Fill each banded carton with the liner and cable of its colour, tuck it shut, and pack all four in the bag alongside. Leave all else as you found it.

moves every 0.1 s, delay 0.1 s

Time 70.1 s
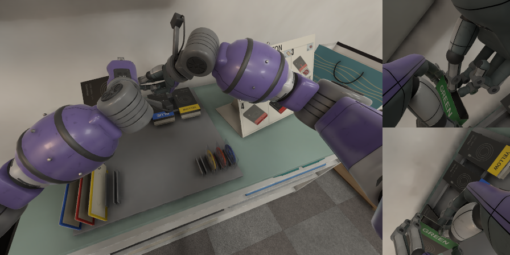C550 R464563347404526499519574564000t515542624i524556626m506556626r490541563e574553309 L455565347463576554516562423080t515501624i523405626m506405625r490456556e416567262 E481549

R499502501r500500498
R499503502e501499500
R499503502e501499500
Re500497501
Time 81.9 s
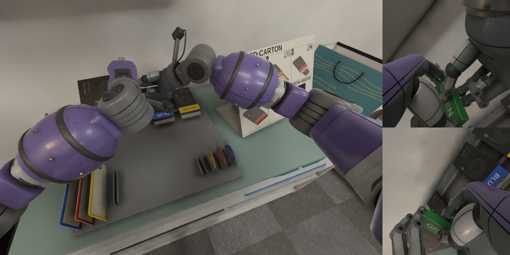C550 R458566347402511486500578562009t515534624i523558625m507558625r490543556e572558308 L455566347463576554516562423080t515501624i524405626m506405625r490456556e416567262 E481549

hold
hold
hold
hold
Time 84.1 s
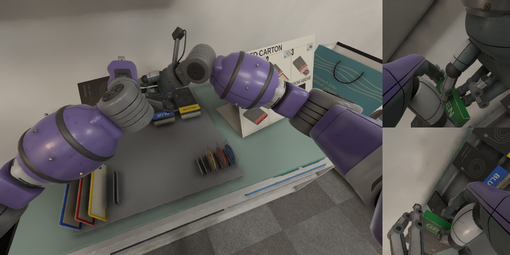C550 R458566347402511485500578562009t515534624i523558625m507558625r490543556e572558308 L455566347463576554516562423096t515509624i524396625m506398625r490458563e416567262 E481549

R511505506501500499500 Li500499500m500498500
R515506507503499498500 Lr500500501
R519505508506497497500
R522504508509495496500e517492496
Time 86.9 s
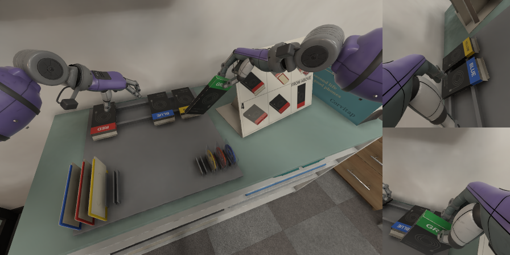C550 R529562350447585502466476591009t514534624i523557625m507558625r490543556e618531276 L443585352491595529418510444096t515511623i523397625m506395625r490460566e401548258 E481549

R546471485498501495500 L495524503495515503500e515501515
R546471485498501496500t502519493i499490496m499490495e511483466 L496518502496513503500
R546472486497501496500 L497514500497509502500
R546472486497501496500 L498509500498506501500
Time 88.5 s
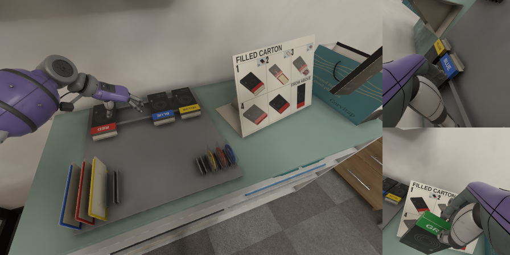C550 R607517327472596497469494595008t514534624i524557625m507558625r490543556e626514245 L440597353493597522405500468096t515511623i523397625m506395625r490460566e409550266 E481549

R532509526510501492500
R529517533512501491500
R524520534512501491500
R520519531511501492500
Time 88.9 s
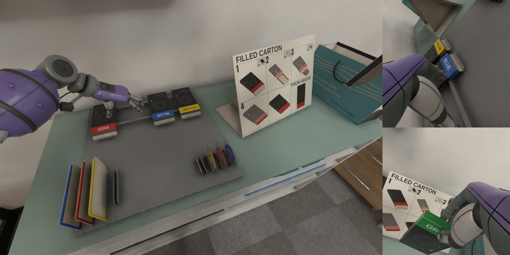C550 R622519336483598510469485594008t514534624i524557625m507558625r490543556e626515249 L440597353493597522405500468096t515511623i523397625m506395625r490460566e409550266 E481549

R515514523508501494500
R509509515505501496500t503519493
R504504507
hold
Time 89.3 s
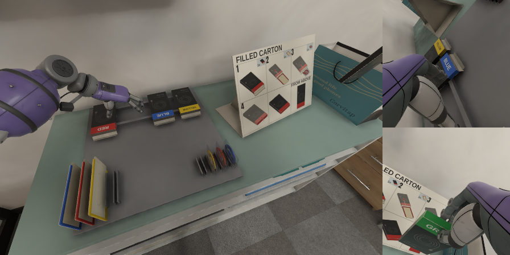C550 R629525346492597522468477592008t515534624i524557625m507558625r490543556e626517252 L440597353493597522405500468096t515511623i523397625m506395625r490460566e409550266 E481549

R500500501501500500500
R500500500
hold
hold
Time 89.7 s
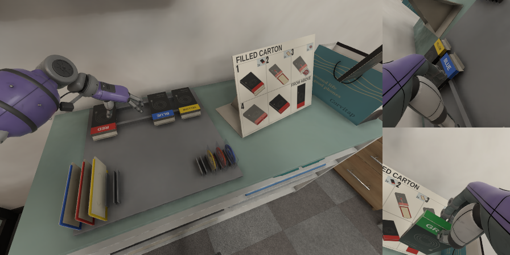C550 R629526347492597523468476592008t515534624i524557625m507558625r490543556e626518252 L440597353493597522405500468096t515511623i523397625m506395625r490460566e409550266 E481549

B500498500
B500493500
L501500500 B500488500
B500484500
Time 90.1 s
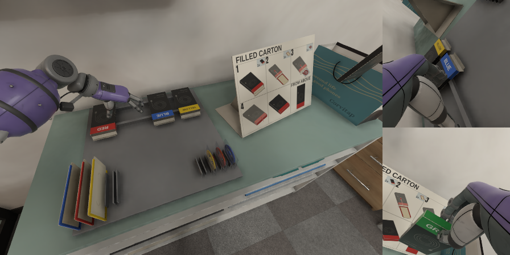C550 R629525347492597523468476592008t515534624i524557625m507558625r490543556e626518252 L441597353493597522405500468096t515511623i523397625m506395625r490460566e410550266 E481549

B501479500
B501475500
B500471500
B500468500
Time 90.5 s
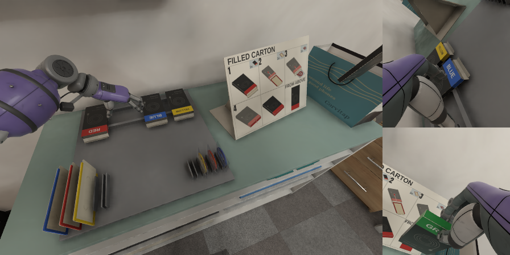C550 R629526347492597523468476592008t515534624i524557625m507558625r490543556e626518251 L441597353493597522405500468096t515511623i523397625m506395625r490460566e409550266 E481549

B501467500
B501465500
B501463500
B500462500
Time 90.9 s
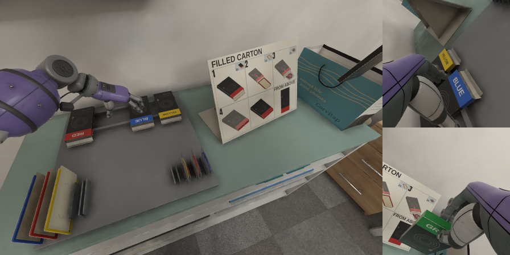C550 R629526347492597523468476592008t515534624i524557625m507558625r490543556e626518251 L440597353493597522405500468096t515511623i523397625m506395625r490460566e409550266 E481549

B500461500
B501463501
B501463501
B501466500
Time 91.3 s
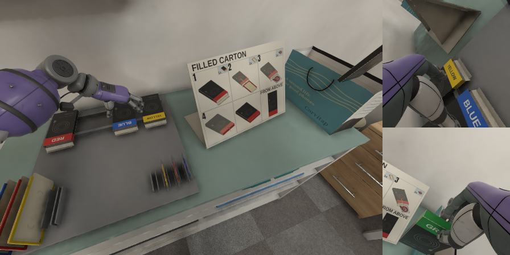C550 R629526347492597523468476592008t515534624i524557625m507558625r490543556e626518252 L440597353493597522405500468096t515511623i523397625m506395625r490460566e409550266 E481549

B500468500
B500471500
B500474500
B501478500
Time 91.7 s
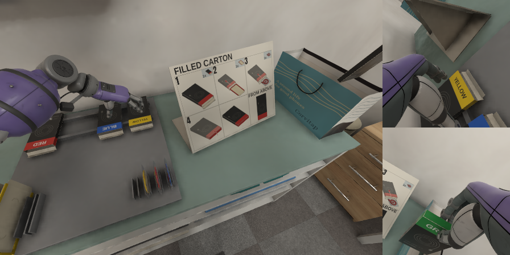C550 R629526347492597523468476592008t515534624i524557625m507558625r490543556e626518251 L440597353493597522405500468096t515511623i523397625m506395625r490460566e409550266 E481549

B501481500
B500487500
Rt504519493 B500492500
hold
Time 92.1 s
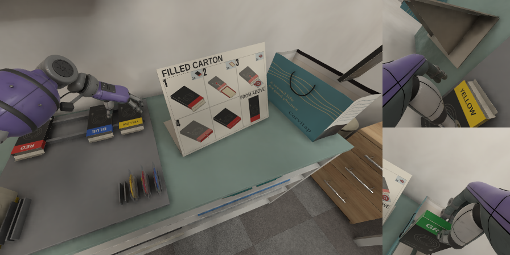C550 R629526347492597523468476592008t515534624i524557625m507558625r490543556e625517251 L440597353493597522405500468096t515511623i523397625m506395625r490460566e408550265 E481549

hold
hold
hold
hold
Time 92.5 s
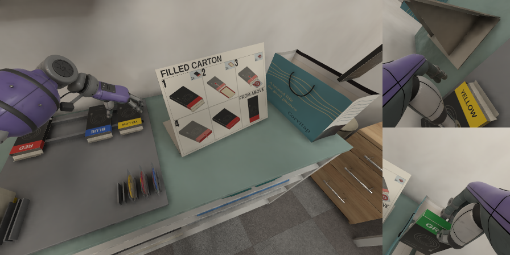C550 R629526347492597523468476592008t516534624i524557625m507558625r490543556e626518251 L440597353493597522405500468096t515511623i523397625m506395625r490460566e409550266 E481549

hold
hold
R501503499 L500505499
R502507498499500500500t502515495i498491496m499492496 L501512499
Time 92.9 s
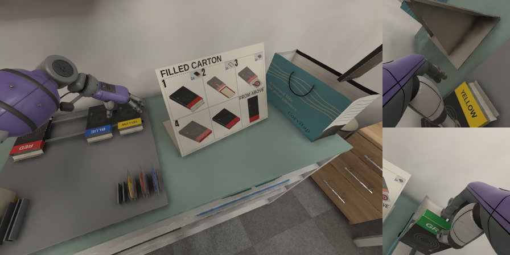C550 R629526347492597523468476592008t516534624i524557625m507558625r490543556e626518251 L440597353493597522405500468096t515511623i523397625m506395625r490460566e409550266 E481549

R502514499t502512496i498492497m499493497 L501519498
R501520501498501499500t501511497i498493498m499494497 L502523498
R499528503496501498500t501510497i498494498 L501523498
R498535506495500498500t501509498m500495498 L501519498
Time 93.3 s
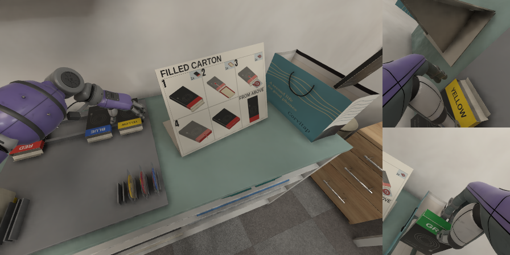C550 R630533347493598521469478593009t516533624i524558625m506558625r490543556e626518249 L441606352493597522405500468096t515511623i523397625m506395625r490460566e410554265 E481549

R497542509494500498500t501508498i499495498m500496498 L500512499
R496549510493500498500 L500508500t500495501i500501500m500503500
R496552511493500498500 Lt500489501i500507500m500509500
R496552511494500498500 Lt500487501i500510500m500512500
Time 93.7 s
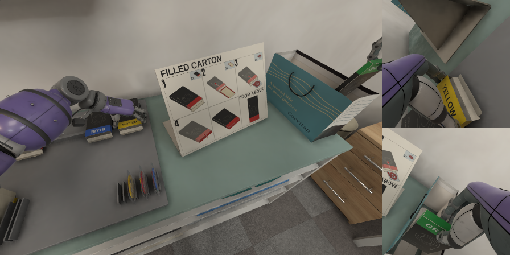C550 R629552350496599511468488594010t516533624i524558625m506558625r490543556e626519251 L441611352493597522405500468095t515509624i523399626m506397625r490460566e411556265 E481549

R497548510494500497500t501508498m500497499 Lt500500501i500497499m500499500
R497546509494500497500i499496499 L500501500t500497501i500497500m500499500r500500499
R498537506496500498500 Lt500495501i500500501m500501500r500500497
R498528504497500499500 Lt500491501i500504501m500505500
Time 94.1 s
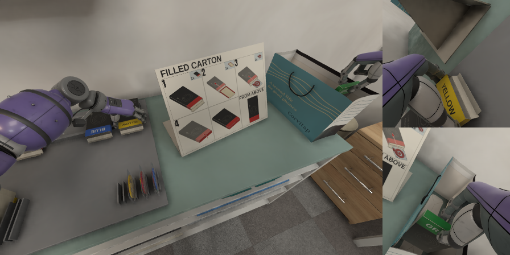C550 R627572354499600502468498595010t516533624i524558625m507558625r490543556e625521258 L441611352493597522405500468089t515504625i523399626m506401625r490460565e411556265 E481549

R499519502 Lr500500497
R500513501 Li500504501r500500497
R500508500 Lm500504501
R500505500 Lr500500497
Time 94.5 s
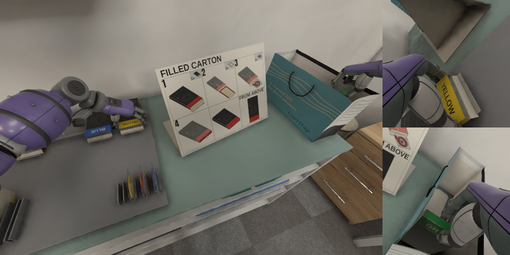C550 R627580355500600500468500595010t516533624i524558626m507558625r490543556e624523261 L441611352493597522405500468085t515502625i523401626m507402625r490459561e411557265 E481549

Lm500504500
R500502500 Lr500499497
hold
Rt500507498
R500500500 Lr500499498
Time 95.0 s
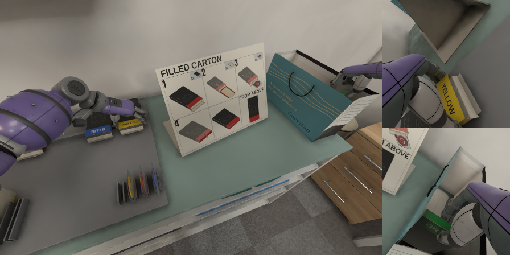C550 R627581355500600501468499595010t516533624i524558626m507558625r490543556e624523261 L441611352493597522405500468085t515502625i523401626m507403625r490459558e411557265 E481549

hold
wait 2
Rt500506499i500496499
Rt500503499i500498499m500499499
Rt500499500i500501500m500501500
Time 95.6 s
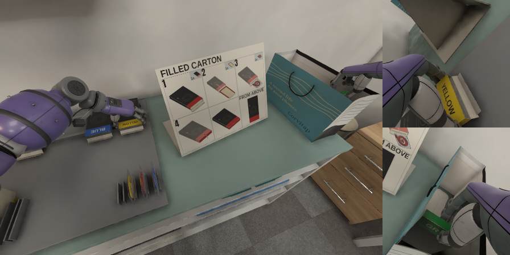C550 R627580355500600500468500595011t515533625i524558626m507558625r490543556e624523261 L441611352493597522405500468085t515502625i523401626m507403625r490458556e411557265 E481549

hold
Rt500498500i500502500m500502500
Rt500498500i500503500m500503500
Rt500498500
Rt500499500i500503500m500503500r500499504
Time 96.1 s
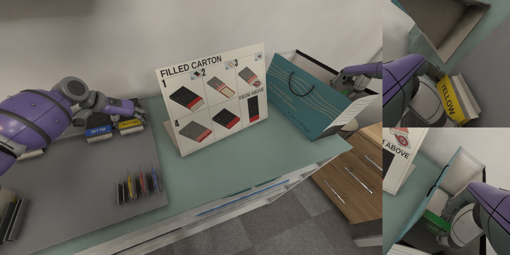C550 R627581355500600500468500595015t515530624i524561626m507561625r490543556e624523261 L441611352493597522405500468085t515502625i523401626m507403625r490458556e411557265 E481549

Rr500497506
R500499500t500499500i500503500m500503500r500497507 L500497500
R500497500r500499506 L500493500
R500490500 L499487500
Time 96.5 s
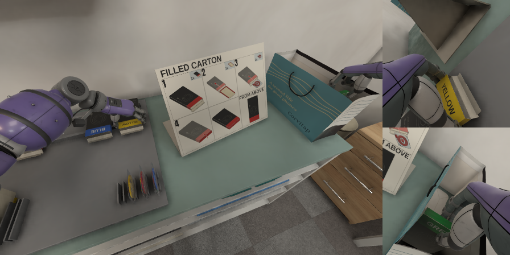C550 R627580355500600500468500595019t515529624i524564626m507564625r490540562e624523261 L441611352493597522405500468085t515502625i523401626m507403625r490458556e411556265 E481549

R500482501 L497481499
R499472502r500500501 L492477497500499498500
R498464501t500502500i500498500m500498500r500500501 L484474494499498496500
R492462499500498500500t500503499 L474475490499496495500
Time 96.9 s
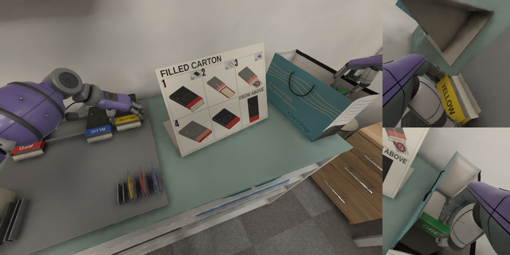C550 R627571355500600500468500595022t515529624i524565626m507565625r490540565e624522261 L439602351494597522406502467085t515502625i523401626m507403625r490458556e407553263 E481549

R484466497501497500500t500508498i499496499m499497499r500500498 L466477487499495493500
R473476493501495501500t499500500i500499500m500499500r500500501 L459479484499494492500
R463487489501492501500t500502500i500498500m500498500r500501500 L455481483499494492500e480492480
R454496486502490502500t501505499i500497499m500497499r500501498 L453480482499494491500e482491480
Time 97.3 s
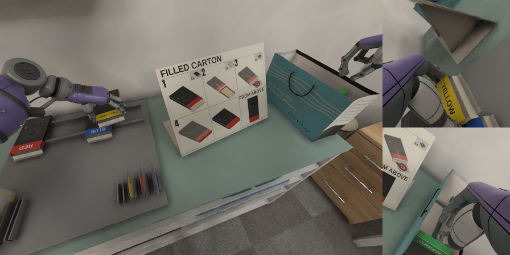C550 R620559354500600501464498593014t515534623i523562625m506563625r490540565e625521259 L426593346501598521408509461085t515502625i523401626m507403625r490458556e401551257 E481549

R450502484502489502500t500498501i500499500m500499500r500500501 L453480483500494491500e485492483
R448505484502489502500t500498501r500499501 L453481483499493491500e488492485
R448506484502489502500 L454482483499493491500
R447506483502489503500 L453480483499494491500
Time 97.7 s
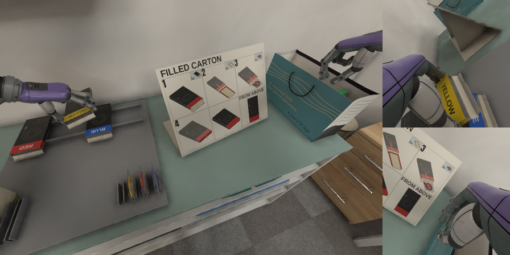C550 R600559348498600504450495587013t515533624i524561625m506561625r490540566e626519254 L407585339512597520414521453085t515502625i523401626m507403625r490458556e394548250 E481549

R447506483501488503500 L454481482499494491500
R447507483501487503500 L459483484499494492500
R449507483500487504500e499506508 L466486487499495494500
R450507483499487505500e499509511 L475490491499497496500
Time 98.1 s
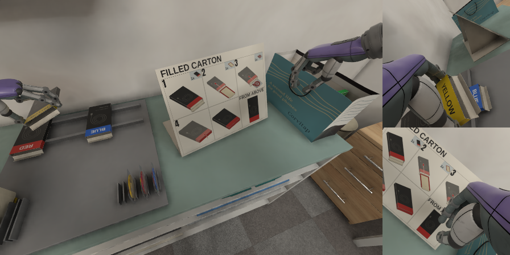C550 R577562341494600506436491576014t515533624i524561625m506561625r490540566e626518253 L388577331523595521423531445085t515502625i523401626m507403625r490458556e392543248 E481549

R448507483499485505500 L483493494499497497500
R448508483499485504500 L492496497
R450508483499486504500 L497499499
R449508483499485505500
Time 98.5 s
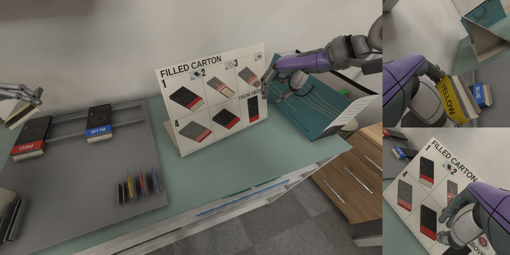C550 R555565333487599503422488562014t515533624i524561625m506561625r490540566e625522259 L380574328527594522427535441085t515502625i523401626m507403625r490458556e392539250 E481549

R449508483498485505500
R448508482498485505500
R449507482499486505500 Lt500493501i500502500r500499500
R449508482499486505500
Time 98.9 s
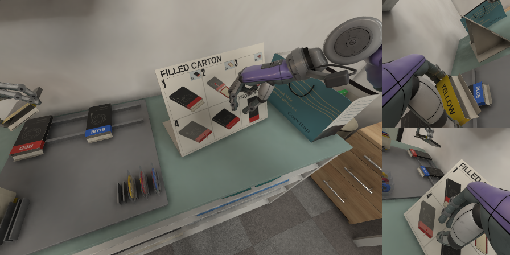C550 R533568326480598497412484544014t515533624i524561625m506561625r490540566e621527271 L380573328527594521427534441085t515502625i523401626m507403625r490458556e393539250 E481549

R449508483499486504500
R448509484499486503500
R448509484499487502500e469519538
R448510484499489501500e464517537
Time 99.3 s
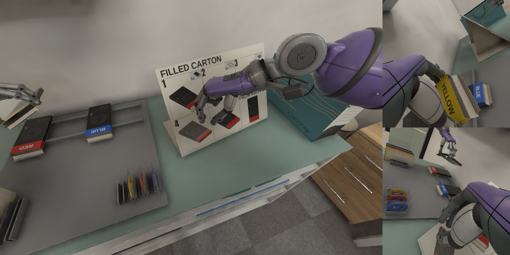C550 R511572318476597491405479525014t515533624i524561625m506561625r490540566e612536286 L380573328527594521427534441085t515502625i523401626m507403625r490457556e393539250 E481549

R449510485499490500500e460516535
R448512485498491499500e454517534
R448512487499492499500e453515530
R447511486499492499500
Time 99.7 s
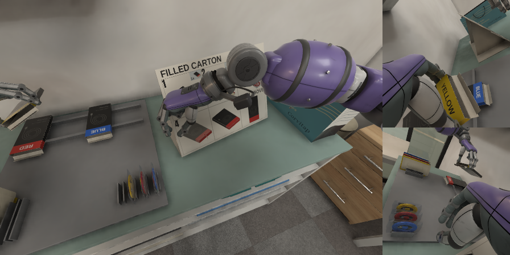C550 R488576311479597485403480510014t515533624i524561625m506561625r490540566e594543302 L380573328527594521427534441085t515502625i523401626m507403625r490457556e392539250 E481549

R448511485499491498500
R449511486499491498500
R447512486499491499500
R447512486499492499500e443506509
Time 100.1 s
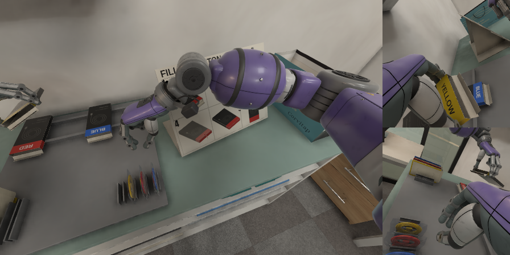C550 R466581305484597480401483498014t515533624i524561625m506561625r490540566e571549312 L380573328527594521427534441085t515502625i523401626m507403625r490457556e392539250 E481549

R448512485499492498500e443504505
R453510487500492499500e448503501
R460509489500493499500
R470506492500495499500
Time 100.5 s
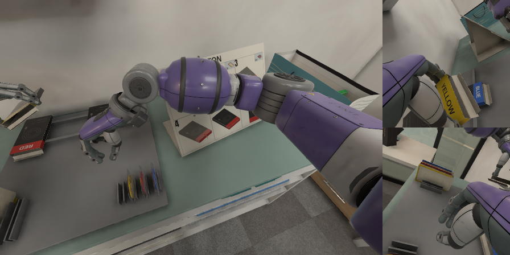C550 R445586299489597477402485486014t515533624i524561625m506561625r490540566e547551314 L380574328527594521427534441085t515502625i523401626m507403625r490457556e393539250 E481549

R480504495500497500500
R489503498
hold
R500500500
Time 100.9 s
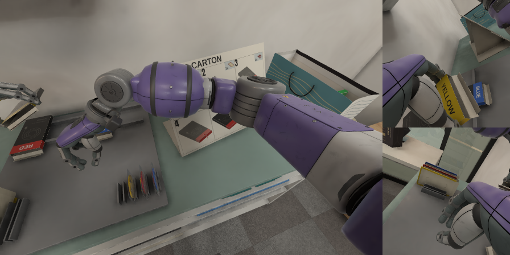C550 R435588297491597476403486480014t515533624i524561625m506561625r490540566e536552313 L380573328527594521427534441085t515502625i523401626m507403625r490457556e393539250 E481549

hold
hold
B500502500
B500506500
